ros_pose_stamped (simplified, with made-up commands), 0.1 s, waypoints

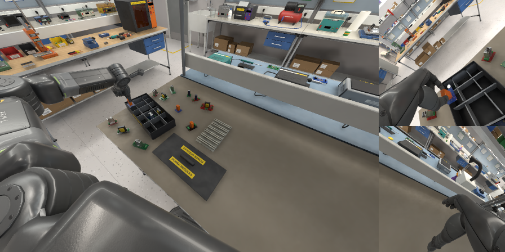R 381 -416 1175, 0 0 -100, 88 -48 0, 96, tips 15 -12 123, 21 106 124, 4 106 125, -13 107 122, -28 104 102. L 472 592 965, 0 2 -100, -43 -90 -2, 5, tips 15 -34 124, 15 -64 125, 6 -45 63, -10 -42 56, -22 -42 51. Base. Head 23 49. Camera 69 31 1422, 59 26 -76, 40 -92 -1
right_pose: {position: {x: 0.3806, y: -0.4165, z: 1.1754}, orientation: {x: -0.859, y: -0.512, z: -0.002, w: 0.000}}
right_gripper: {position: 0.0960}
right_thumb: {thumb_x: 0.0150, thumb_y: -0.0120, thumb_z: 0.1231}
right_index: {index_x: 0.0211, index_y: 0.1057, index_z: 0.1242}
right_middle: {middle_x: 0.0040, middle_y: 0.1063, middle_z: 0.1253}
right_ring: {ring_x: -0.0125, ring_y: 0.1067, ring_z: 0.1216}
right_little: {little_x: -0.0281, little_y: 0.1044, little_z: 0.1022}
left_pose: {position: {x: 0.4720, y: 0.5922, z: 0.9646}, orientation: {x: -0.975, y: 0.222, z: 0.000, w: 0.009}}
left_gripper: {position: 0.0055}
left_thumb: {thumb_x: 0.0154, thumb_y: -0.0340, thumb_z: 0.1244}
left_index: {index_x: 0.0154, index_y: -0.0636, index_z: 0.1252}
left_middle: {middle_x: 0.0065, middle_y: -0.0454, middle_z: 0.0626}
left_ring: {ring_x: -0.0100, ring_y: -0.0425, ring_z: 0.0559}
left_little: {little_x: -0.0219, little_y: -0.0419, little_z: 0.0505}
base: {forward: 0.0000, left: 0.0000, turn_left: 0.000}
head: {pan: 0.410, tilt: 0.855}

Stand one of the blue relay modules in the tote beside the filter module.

right_pose: {position: {x: 0.3802, y: -0.4170, z: 1.1754}, orientation: {x: -0.858, y: -0.514, z: -0.001, w: 0.000}}
left_pose: {position: {x: 0.4740, y: 0.5877, z: 0.9546}, orientation: {x: -0.975, y: 0.222, z: 0.000, w: 0.009}}
left_gripper: {position: 0.0000}
left_thumb: {thumb_x: 0.0164, thumb_y: -0.0440, thumb_z: 0.1214}
left_index: {index_x: 0.0164, index_y: -0.0536, index_z: 0.1222}
left_middle: {middle_x: 0.0064, middle_y: -0.0446, middle_z: 0.0635}
left_ring: {ring_x: -0.0100, ring_y: -0.0435, ring_z: 0.0559}
left_little: {little_x: -0.0212, little_y: -0.0409, little_z: 0.0512}
base: {forward: 0.0004, left: -0.0006, turn_left: 0.001}
head: {pan: 0.401, tilt: 0.843}
